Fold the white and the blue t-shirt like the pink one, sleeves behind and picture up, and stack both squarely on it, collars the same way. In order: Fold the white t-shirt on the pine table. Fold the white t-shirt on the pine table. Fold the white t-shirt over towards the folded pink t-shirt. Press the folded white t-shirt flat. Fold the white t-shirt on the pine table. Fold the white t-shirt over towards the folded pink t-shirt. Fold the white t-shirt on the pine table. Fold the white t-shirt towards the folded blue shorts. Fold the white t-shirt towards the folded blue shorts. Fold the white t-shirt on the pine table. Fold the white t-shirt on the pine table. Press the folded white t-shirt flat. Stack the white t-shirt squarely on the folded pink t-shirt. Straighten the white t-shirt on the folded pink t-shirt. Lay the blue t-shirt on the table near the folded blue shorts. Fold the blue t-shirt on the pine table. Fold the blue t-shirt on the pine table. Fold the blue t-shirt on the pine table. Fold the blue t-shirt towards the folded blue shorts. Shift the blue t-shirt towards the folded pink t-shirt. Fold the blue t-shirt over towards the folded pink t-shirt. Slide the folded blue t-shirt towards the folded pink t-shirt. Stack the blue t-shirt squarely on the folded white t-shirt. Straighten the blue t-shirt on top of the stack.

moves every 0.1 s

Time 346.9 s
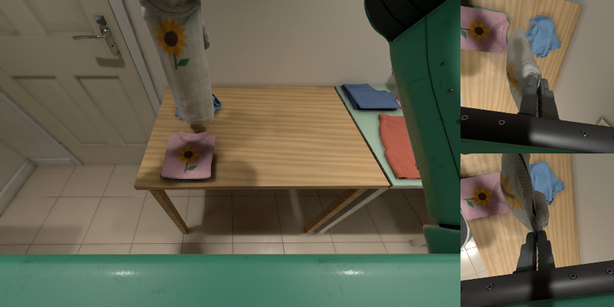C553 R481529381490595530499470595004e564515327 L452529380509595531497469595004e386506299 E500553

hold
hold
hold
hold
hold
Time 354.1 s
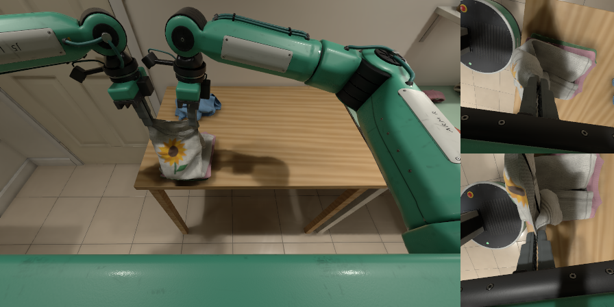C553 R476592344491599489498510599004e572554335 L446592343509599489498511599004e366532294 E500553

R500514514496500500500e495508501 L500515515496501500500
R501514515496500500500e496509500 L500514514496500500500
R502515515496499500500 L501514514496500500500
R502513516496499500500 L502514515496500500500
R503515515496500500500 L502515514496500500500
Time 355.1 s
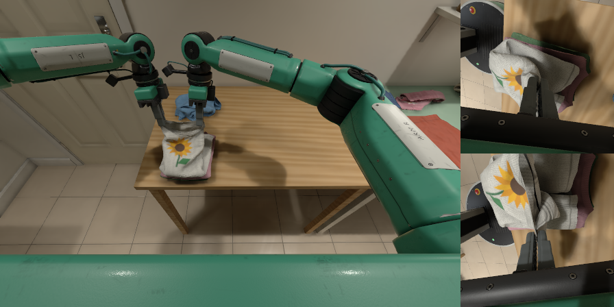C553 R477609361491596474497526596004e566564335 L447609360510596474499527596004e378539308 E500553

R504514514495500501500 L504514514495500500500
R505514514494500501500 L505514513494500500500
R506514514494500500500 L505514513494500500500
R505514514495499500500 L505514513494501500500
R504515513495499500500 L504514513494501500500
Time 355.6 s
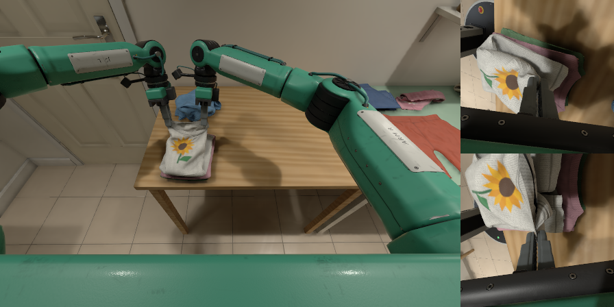C553 R478617369491593464496536593004e560569334 L449617368510592463500537593004e387546316 E500553

R504515513494500500500 L503515514495500501500
R503515514494500500500 L503515513495500501500
R502515514495500500500 L502515513495500500500
R502516514496500499500 L501516513495500500500
R502516513496499499500 L501515512495500500500
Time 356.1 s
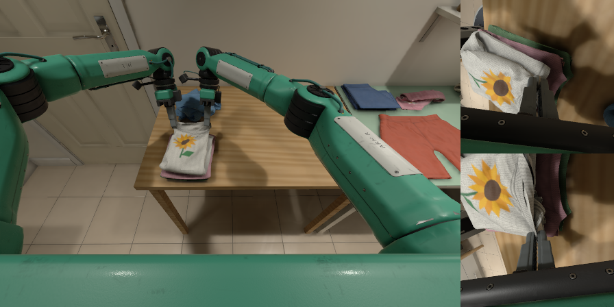C553 R479626377491588454496546589004e546572332 L450626375510588454500547588004e398553322 E500553

R501513511497499500500 L501512509496500500500
R501508506498500500500 L501508506
R502503501 L501504503
L501500500500501501500
L501499499
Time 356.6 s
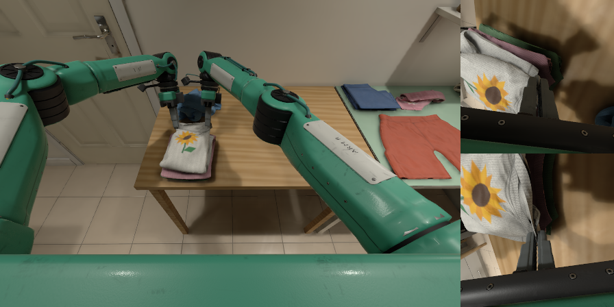C553 R479630381492586450496550587004e529571327 L450631379510586450500550587004e404557325 E500553

hold
hold
hold
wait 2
L500499499
hold
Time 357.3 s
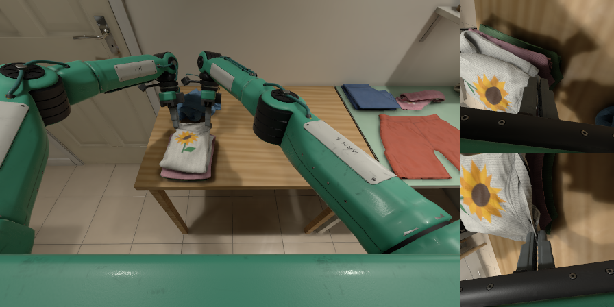C553 R479630381492586450496549587004e529571327 L450631379510586450500550587004e404557325 E500553

hold
hold
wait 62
R503503496 L500503498
R504507496501500500510 L499507498502500500510
R504507496502500500500 L498507499
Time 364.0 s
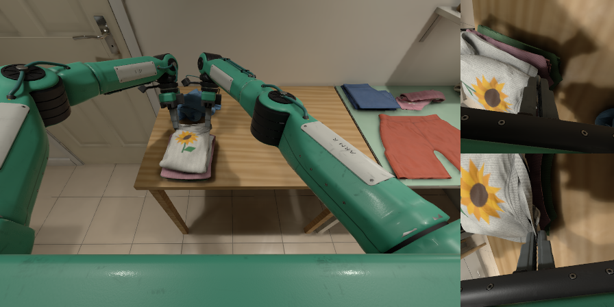C553 R479632381492587451496549587004e529572326 L450632379510587451500549587010e404558325 E500553

R505503497503500500518 L499503500503499500512
R504500497503500500500 L501500501504499500500
R503497498504501500500 L500496502505500500500
R501491501507501501500 L500491503506500500500
R502486503509500501504e521492508 L501486505509500500504
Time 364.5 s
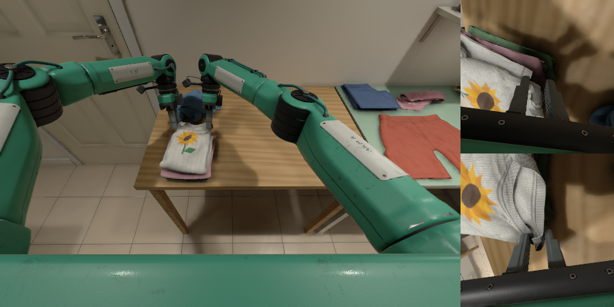C553 R480632381492590458496542591022e542573330 L449632380510590458500542591022e401556323 E500553

R502480505510500500500e520487505 L501480505511500500500
R502474505511501500504e520484506 L500474505511499500504
R502468502513501500500 L499469504512499500500
R503466500513501500500 L499468502513499501500
R503477499508500501500 L499478499509500501500
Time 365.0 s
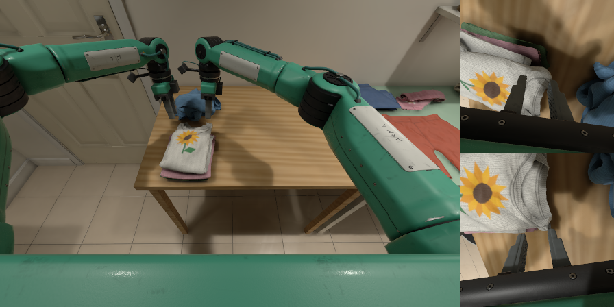C553 R481618384491597478497521598030e557564334 L448619383510597478498522598030e392546318 E500553

L500491499503500500500
hold
L501500500
hold
hold
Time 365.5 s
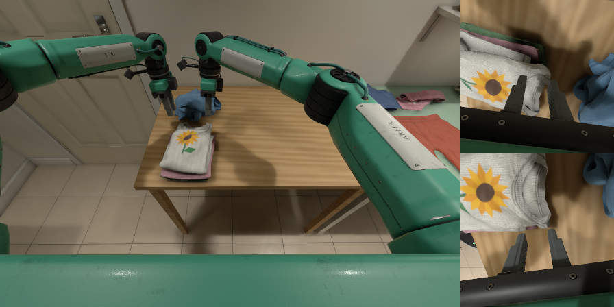C553 R481616384491598480497520598030e558563334 L448617383510598481498519598030e390544317 E500553

R502498498 L502498498
R502498498 L502498498
hold
hold
hold
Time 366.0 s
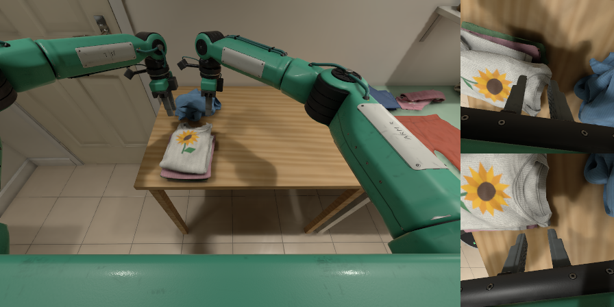C553 R481616384490598480497520598030e559563335 L448616383510598481498519598030e390544317 E500553

R499499492502501500497 L502499493502500500496
R497499484504502500500 L503499486504501499490
R496499476506502501494 L503498477506502499500e483492488
R496500470507502501489 L504499471508502498496e479493485
R496501467507502501500e519500500 L504499469508501498500
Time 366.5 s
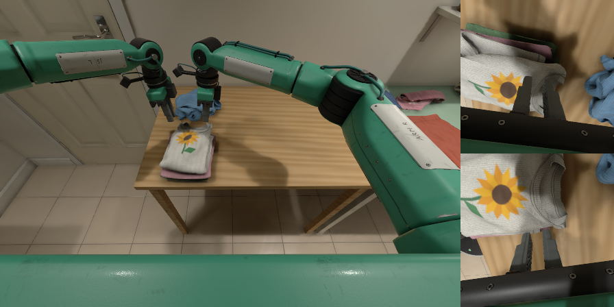C553 R479616373489599490500510600016e567564335 L450617373511599491501509600016e383541312 E500553

R495502467506502501500e517499499 L504501468506501498500
R496503468505501501500 L503502468505500499500
R497506468504500501500 L503506468504500499500
R498510469503500502500 L503510469503500499500
R499515472502500502500 L502515472503500499497
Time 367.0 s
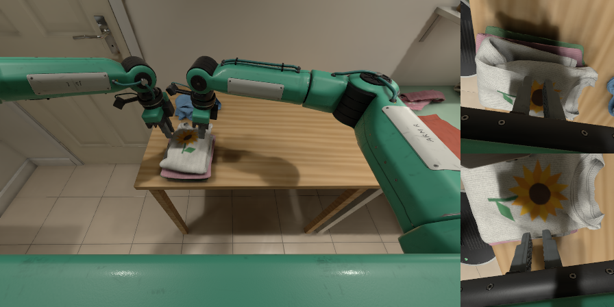C553 R477620358487599499501501600016e575565335 L451620357513599499501501600016e373541304 E500553

R500523481501500501500 L501523482
R500528491 L500528492
R501526498 L500526498
R501519499e498508499 L501519499
R501509499 L501509499
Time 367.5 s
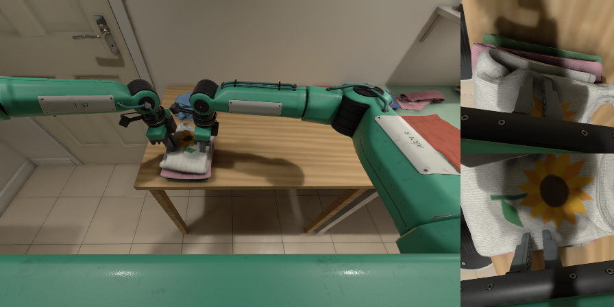C553 R477633354486599500501501600016e576572333 L451633353513599500501500600013e371547303 E500553

R501501499500500500497
hold
R501499499
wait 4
R501500500
L500500500
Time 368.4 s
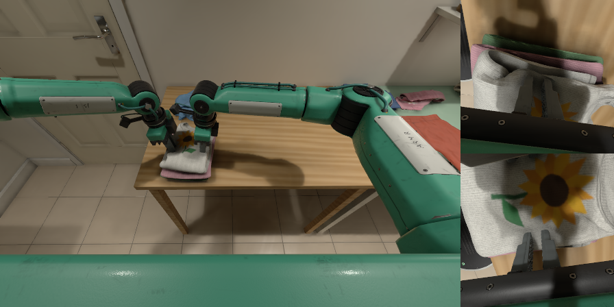C553 R477633354486599499501501600013e576572334 L451633354514599500501500600013e371547303 E500553

hold
hold
hold
R500500499 L501500499
hold
R500501499 L501501499
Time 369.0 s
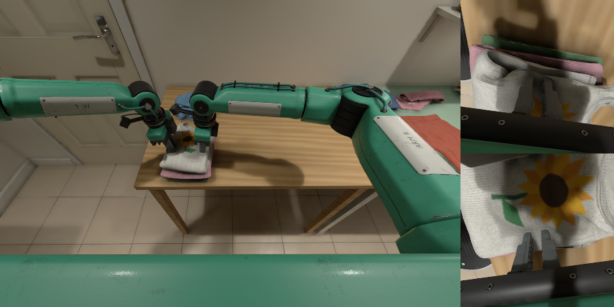C553 R477633354486599499501501600013e575572334 L451633354514599500501500600013e371547303 E500553

R501501499 L501501499
R501501499 L501501499
hold
L501500499
R500500499 L501500499
hold
R501501499 L501501499
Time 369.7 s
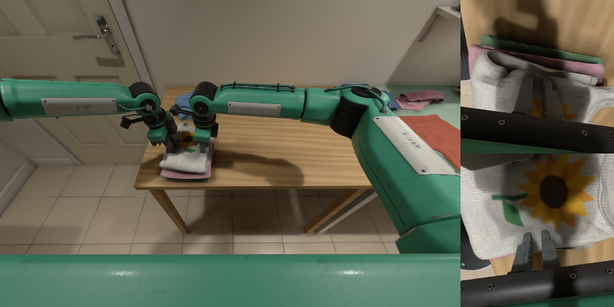C553 R477634354486599499501501600013e575572334 L451634354514599500501500600013e372548304 E500553

hold
hold
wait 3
R501500498500500500513 L500500498500500500513
R502500497500500500525 L499500497500500500525
R502501497 L499501497
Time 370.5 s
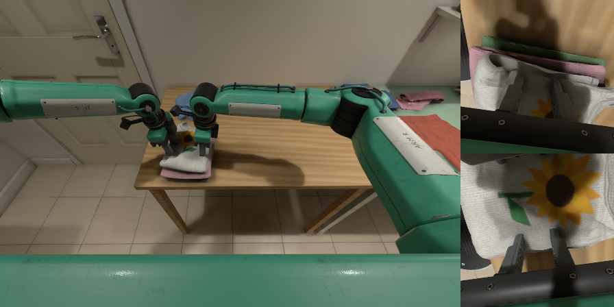C553 R477634354486599499501501600037e576572334 L451634353514599500501500600038e371548303 E500553

R502501498500500500515 L500501497500500500512
R502501498 L500501497
R502501497500500500512 L500500497500500500512
R503501497 L500500497
R503501498500500500512 L500500497500500500512
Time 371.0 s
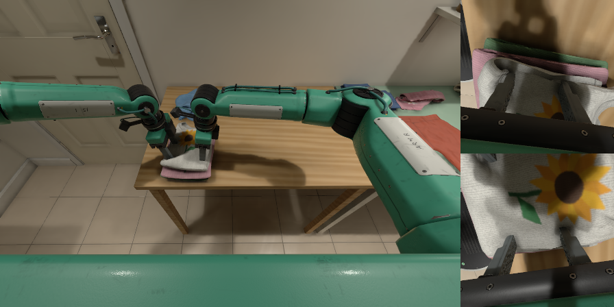C553 R477635353486599499501501600071e576573334 L450635352514599500501500600071e371548303 E500553

R503501498 L499500496
R503500498500501500513 L499500496500500500513
R503500497 L500500497
R502501498500500500512 L500500497500500500512
R502501498500500500500 L500500497
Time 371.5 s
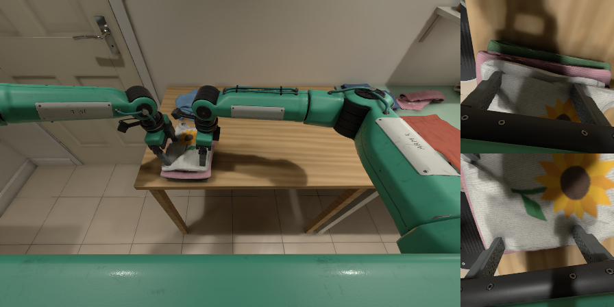C553 R478635351486599500501500600097e577573334 L450635351514599500501499600098e369548302 E500553

R502500497500500500513 L499500497500500500512
R502500497 L499500497
R502500498 L499500497
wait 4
R501501499
L501501499
R501502499
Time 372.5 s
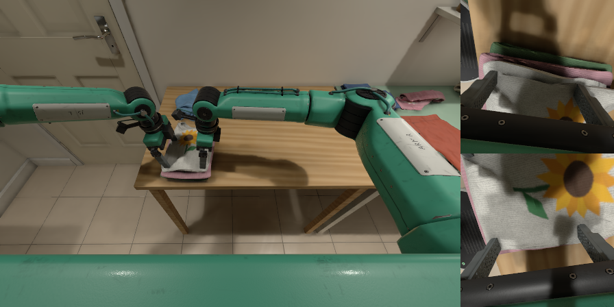C553 R479635351486599500501500600110e578573333 L449635350515599500501499600109e369548301 E500553

L501502499
R501502499
hold
R501502499 L501502498
hold
R501503499
L501503499
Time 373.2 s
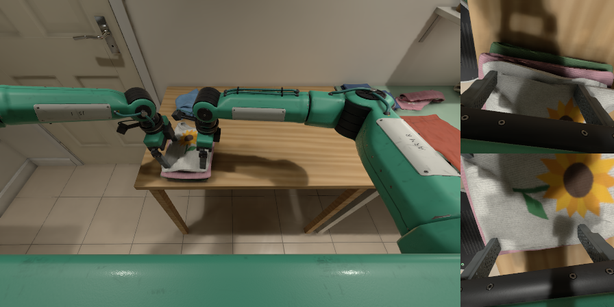C553 R478635351486599500501500600110e578573334 L449635350514599501501499600109e369549301 E500553

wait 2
R501501499 L501501499
R501495499 L501495498
R501487499 L501487498
R501476499 L501476499
R501467499 L501467500
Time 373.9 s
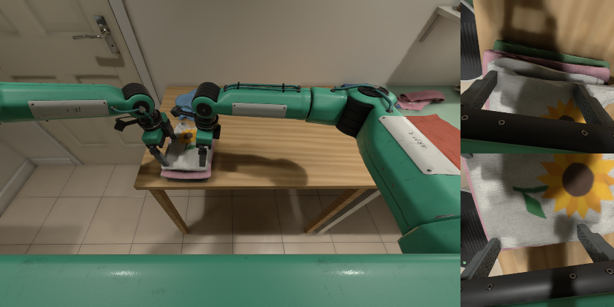C553 R479630351486599500501500600110e578571333 L449630350514599500501500600110e368547300 E500553

R501465501 L501465502
R501470504 L501470504
R500482503 L501482503
hold
R501499499
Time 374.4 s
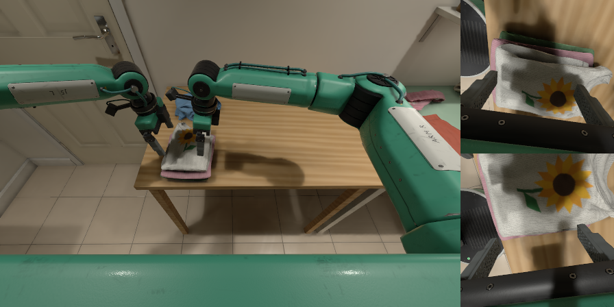C553 R478618352486599499501501600110e578565334 L449618351514599500501500600110e368542298 E500553

hold
R501500500
R500502503 L502502502
R500505507 L502505507
R500510511 L502509511500500501500e508502509
R500514513e495505500 L502513513e510503511
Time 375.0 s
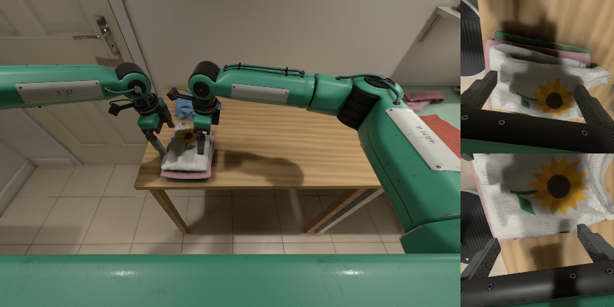C553 R478621355486599499501501600110e577567334 L450621354514599500501500600110e369543300 E500553

R499517511 L502516512
R499518509 L502518509
R499520505 L501520504
R500520502 L501520502
R501517500 L501517500
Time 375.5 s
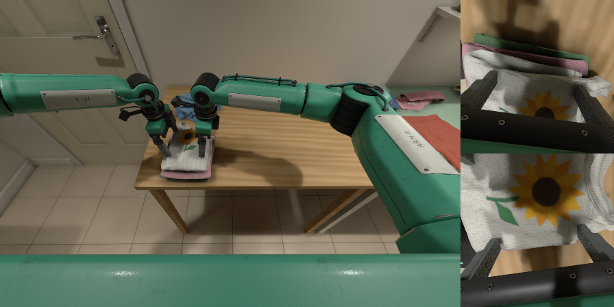C553 R477631359486599499501501600110e575572334 L450631358514599500501500600110e372548304 E500553

R501512499 L501511499
R501506499 L501505499
L501501499
hold
hold
hold
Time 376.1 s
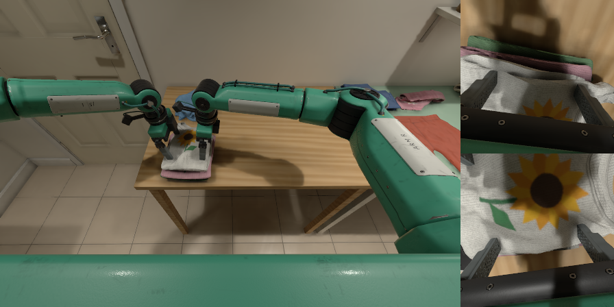C553 R477635359486599500501501600110e575574334 L450635359514599500501500600109e373549305 E500553

R501499496 L501499496
R501499493 L501499493
R501499491 L501500492
R501500491 L501500491
R501500491 L501499490
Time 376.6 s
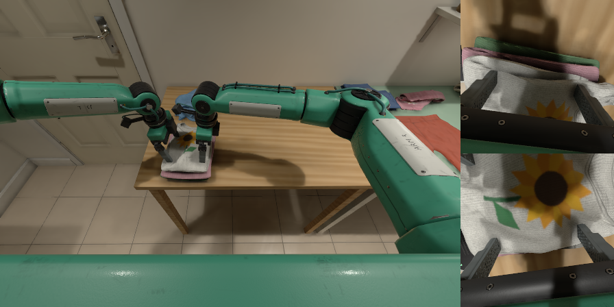C553 R477635356486599500501500600110e576574333 L450635355514599500501499600110e372549304 E500553

R501499491 L501499491
R501499494 L501499494
R501498497 L501498497
R501493499e500494501 L501492499
R500484499 L501484499
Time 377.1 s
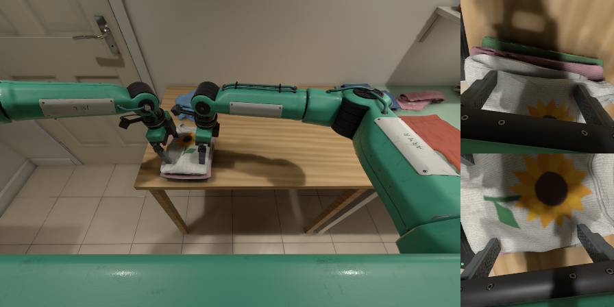C553 R478633354486599500501500600110e576573333 L450633354514599500501500600110e371549302 E500553

R500474500 L501474500e501487499
R501467501 L501467501
R502464505 L501464504
R501466506 L501467506
R500478505 L501478505
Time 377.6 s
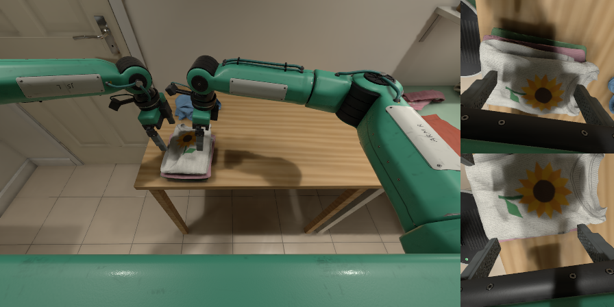C553 R477616357486599500501501600110e576565335 L450616356514599500501499600110e370541301 E500553

L501492502500499500500
hold
hold
B501500500
B507500500
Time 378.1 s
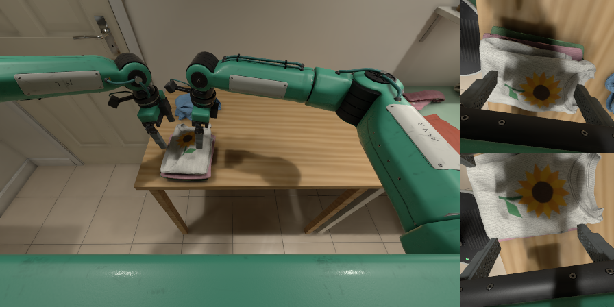C553 R477616357486599499501501600110e576564335 L450616356514599500500499600110e370541301 E500553

B518500500
B531500500
B541501500
B546501500
B546500500
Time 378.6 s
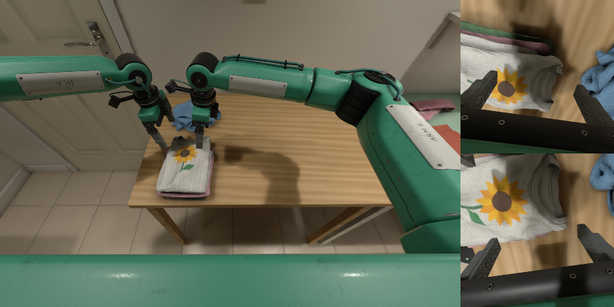C553 R477616357486599499501501600110e576564332 L450616356514599500500500600110e371541298 E500553

B541500500
B533500500
B521500500
hold
hold
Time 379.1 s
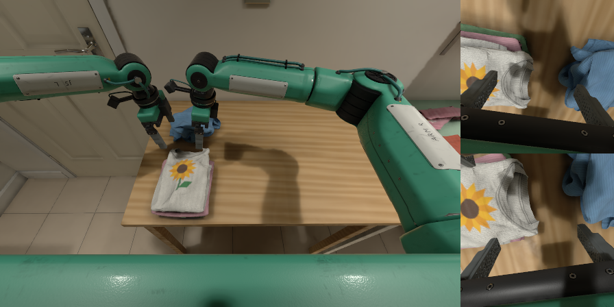C553 R477616356486599499501501600110e576563334 L450616355514599500500500600110e370540300 E500553

R502497497500501500495 B500500500
R505498503500504501500
R508500509499507502488
R512499511498511503500
R515496511497515504491
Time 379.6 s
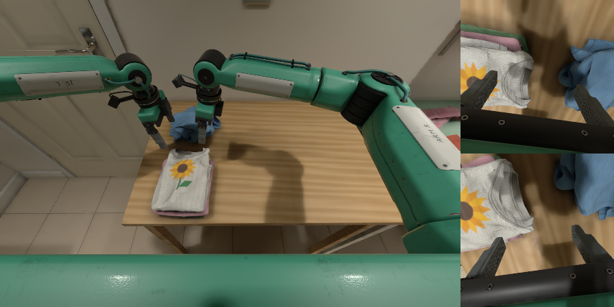C553 R481615360483599499514503599086e579564334 L450616356514599500500500600110e370541301 E500553

R516495513497517505500
R516497515497517505492
R514498515497516505500
R513498515496516506493
R512498516496516506500
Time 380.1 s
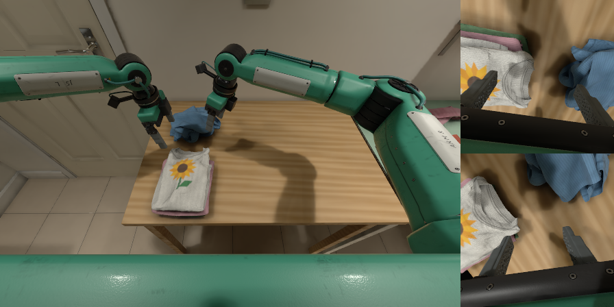C553 R488614369473596499542512590071e588567332 L450616356514599500500500600110e370541301 E500553

R511499516495516505494
R509499516495516506500e509503497
R508500517495516506494e508504497
R508500518495515506500
R508501519494515507495
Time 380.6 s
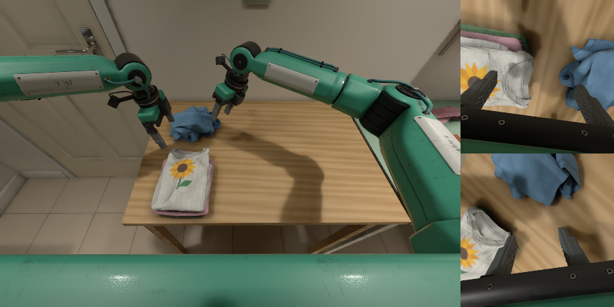C553 R492614378463593499564526572054e593570331 L450616356514599500500500600110e370541301 E500553

R507503519494515507500
R507504518494515507495
R506504519493515507500
R506504519493514508495
R505505519493514508500
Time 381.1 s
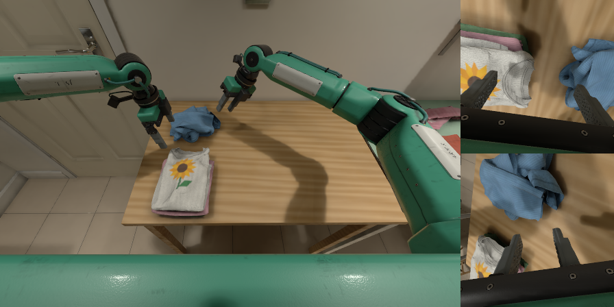C553 R495617389451587499576544549044e594575329 L450616356514599500500500600110e370541301 E500553

R504506518492514508496
R502507517491513508500
R501507517492513508496
R496510516492513508500
R492512514491512508500
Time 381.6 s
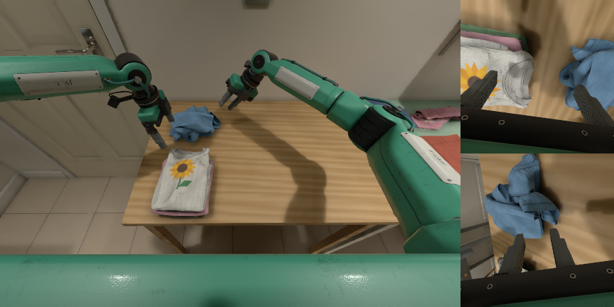C553 R494622399438579499577561521036e591582329 L450616356514599500500500600110e370541301 E500553

R490512511492509507500
R492509508495507505500
R496505503498504503500
hold
hold
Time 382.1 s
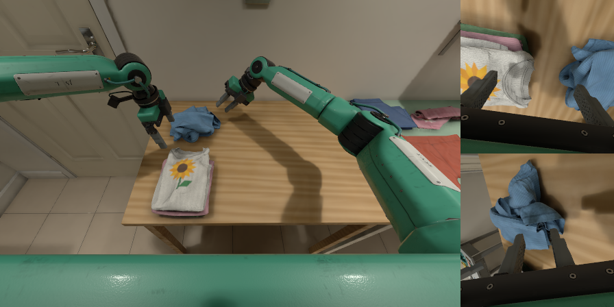C553 R491626401433574499574566510036e587586328 L450616356514599500500500600110e370541301 E500553

hold
R500501498500500503500e500501499
R500504496499501506500e502507497
R499508495498502509500
R496510493497502511500
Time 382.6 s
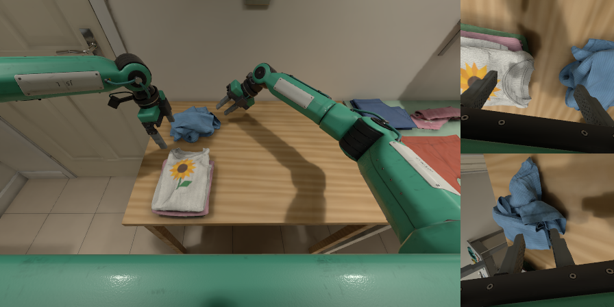C553 R491629400426568498567573508036e588590327 L450616356514599500500500600110e370541301 E500553

R493510492498502511500
R490510493499501509500
R487507494500501507500
R485505495500500505500
R483502497
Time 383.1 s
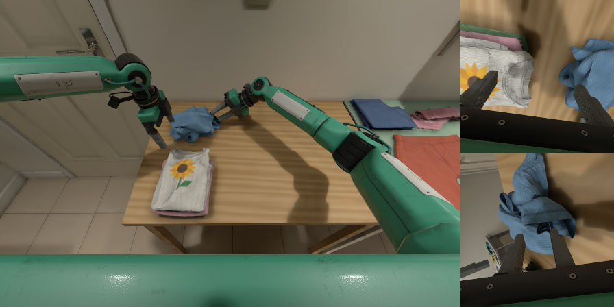C553 R484633397418557498557582505036e587599324 L450616356514599500500500600110e370541301 E500553

R483501498
R486499499
R491499499
R496499499
hold
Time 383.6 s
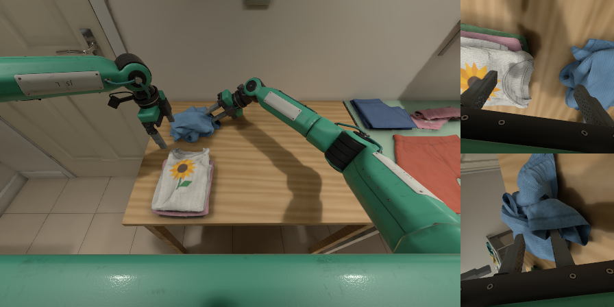C553 R478634397418557498557582505036e582599324 L450616356514599500500500600110e370541301 E500553

hold
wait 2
R498499500
R495501502
R493502502
R495502502500501500500
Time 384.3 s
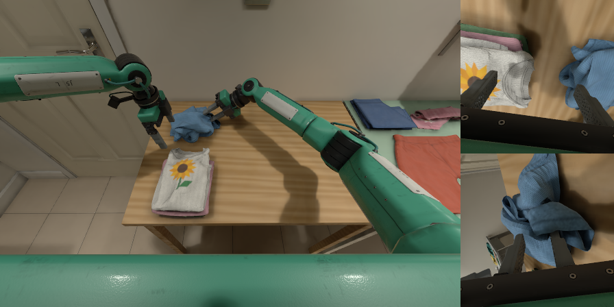C553 R476635398418557498557582505036e579599325 L450616356514599500500500600110e370541301 E500553

R497500501
hold
hold
hold
R501499499500500500486
hold
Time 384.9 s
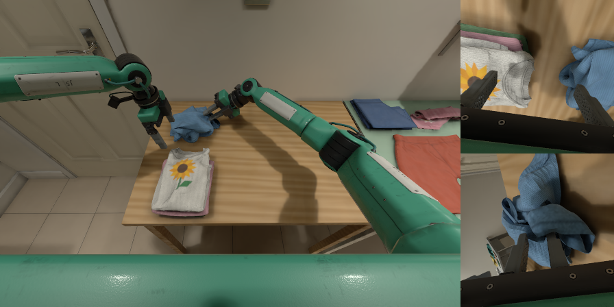C553 R476635398418557498557582505022e578599325 L450616356514599500500500600110e370541301 E500553

hold
hold
R501498498500500500490
R501498498500500500490
R501498499500500500497
